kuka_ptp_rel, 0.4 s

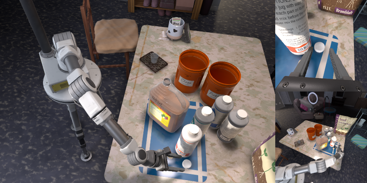R joints 94 78 31 51 36 39 82, 306 -713 50, 77 -28 -57, -34 -94 0, 49. Torso joints 261. Camera -23 -911 1021, 27 53 -80, 90 -43 2

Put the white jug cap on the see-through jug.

PTP_REL {A1 -0.38, A2 0.24, A3 -0.20, A4 -0.47, A5 0.08, A6 -0.24, A7 0.49}
